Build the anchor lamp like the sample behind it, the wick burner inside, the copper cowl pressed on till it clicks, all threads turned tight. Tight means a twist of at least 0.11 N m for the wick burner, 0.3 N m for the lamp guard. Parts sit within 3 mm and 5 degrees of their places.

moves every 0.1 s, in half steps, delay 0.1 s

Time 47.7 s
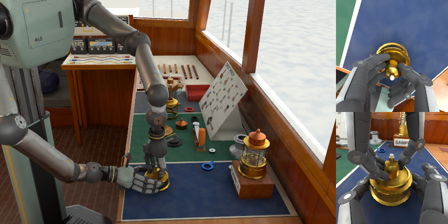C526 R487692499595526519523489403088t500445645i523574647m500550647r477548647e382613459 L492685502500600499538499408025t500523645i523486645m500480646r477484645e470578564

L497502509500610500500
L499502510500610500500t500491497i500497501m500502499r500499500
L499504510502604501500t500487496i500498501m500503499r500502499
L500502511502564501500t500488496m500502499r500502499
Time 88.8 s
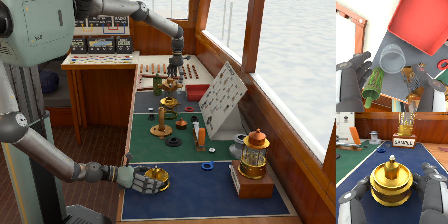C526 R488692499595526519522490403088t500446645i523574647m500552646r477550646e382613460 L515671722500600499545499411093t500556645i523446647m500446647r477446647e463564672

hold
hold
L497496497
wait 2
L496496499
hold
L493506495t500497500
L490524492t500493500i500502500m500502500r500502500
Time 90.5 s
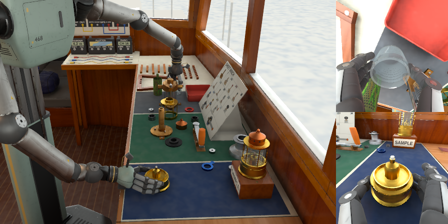C526 R488692499595526519522490403088t500446645i523574647m500552646r477550646e382613459 L514683720500600500545500411072t500542645i523453647m500452647r477453647e463575669

Lt500507500m500497500
L497496501t500496500i500504500m500504500r500504500
L499496504t500490500i500508500m500508500r500507500
L497496503t500487500i500511500m500512500r500511500
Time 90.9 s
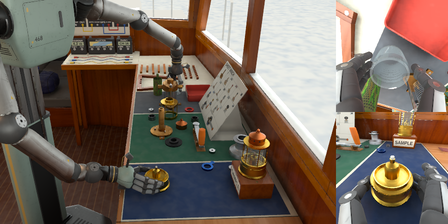C526 R488692499595526519522490403088t500446645i523574647m500552646r477550646e382613459 L514683720500600500545500410088t500554645i523449647m500448647r477449647e463575668

L496496501t500490500i500512500m500512500r500512500
Li500512500m500501500r500512500
Lt500503500i500500499m500501500r500499500
Lt500494500i500501500m500505500r500500499
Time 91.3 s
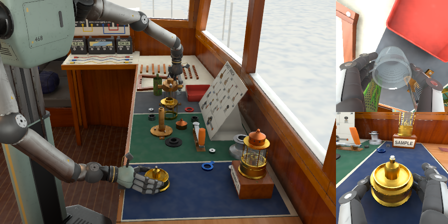C526 R488692499595526519522490403088t500446645i523574647m500552646r477550646e382613459 L514683721500600500545500410071t500545645i523461647m500456647r477462647e463576668

Lt500486498i500503499m500510499r500503499
Lt500483498i500506500m500511499r500506499
Lt500480497i500512499m500517498r500511499
L498488499i500513499m500518498
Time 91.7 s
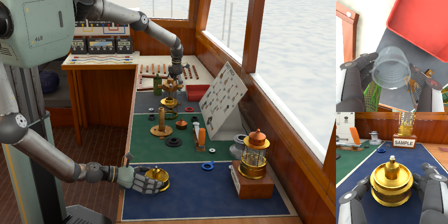C526 R488692499595526519522490403088t500446645i523574647m500552646r477550646e382613459 L514683721500600500545500410069t500543645i523461646m500456647r477463646e463576668

L498474499t500480497m500519498r500510499
L498456499m500518498
L498438499
L498424499500502500500
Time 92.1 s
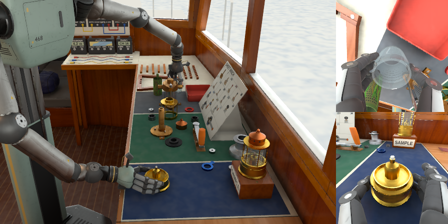C526 R488692499595526519522490403088t500446645i523574647m500552646r477550646e382613459 L515679721500600500545500411068t500543645i523463647m500457647r477464646e463570670

L496418499
L496414499500502500500
L498412499502502501500
L501412485
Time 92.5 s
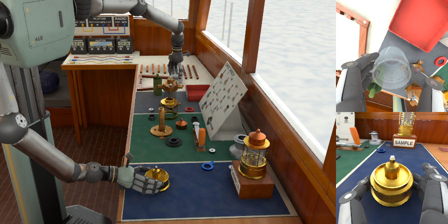C526 R488692499595526519522490403088t500446645i523574647m500552646r477550646e382613459 L514663721501600500544499410068t500543645i523463647m500457647r477464646e460557676

L508416465499502502500
L517426440
L524440420500504500500
L527450408
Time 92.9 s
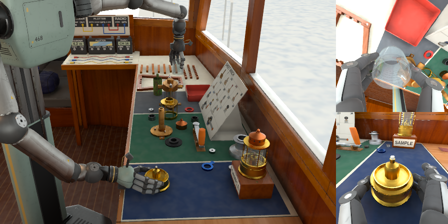C526 R488692499595526519522490403088t500446645i523574647m500552646r477550646e382613459 L517647714500600500543500410068t500543645i523463647m500457647r477464646e456550680

L527460401500502500500
L528468397500502500500
L527472395500502500500
L524474396
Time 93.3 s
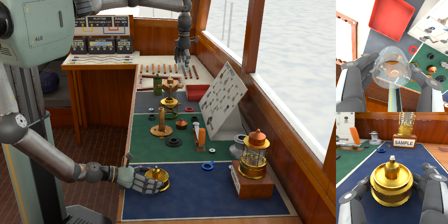C526 R488692499595526519522490403088t500446645i523574647m500552646r477550646e382613459 L524638693500600500541500409068t500543645i523463647m500457647r477464646e455548681

L521476395498502499500
L519480392498504499500
L517482393
L515484393500502500500
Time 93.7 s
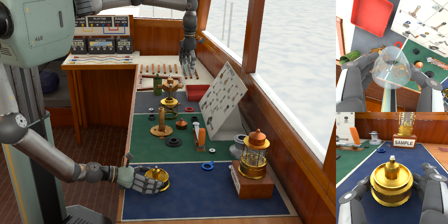C526 R488692499595526519522490403088t500446645i523574647m500552646r477550646e382613459 L530634670500600500539500408068t500543645i523463647m500457647r477464646e460546677

L512486390500502500500e537482462
L510486389500502500500
L505486389500502500500
L498490391498502499500e535480455
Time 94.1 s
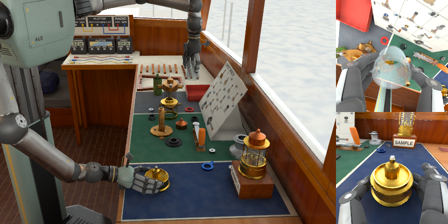C526 R488692499595526519522490403088t500446645i523574647m500552646r477550646e382613459 L534631646500600500538500407068t500543645i523463647m500457647r477464646e467542670

L496492392498504499500e534476453
L494492392e537478445
L488494390500502500500e535482443
L485496388e534486440
